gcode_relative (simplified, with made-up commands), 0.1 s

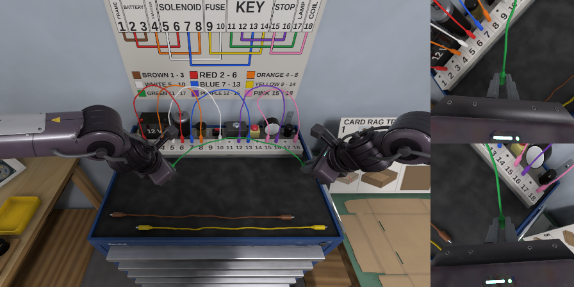R 520 -269 91, 48 19 -86, 73 -62 27, 11. L 515 134 91, 49 -18 -86, -72 -64 -27, 11. Base. Head 0 46. Camera 137 0 584, 70 0 -72, 0 -100 0

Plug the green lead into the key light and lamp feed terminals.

T1 G91 G1 X11.1 Y0.2 Z1.5 A2.7 B-1.7 C-2.1 S0.0
T2 G91 G1 X11.2 Y-11.0 Z1.1 A-2.6 B-2.1 C2.0 S0.0
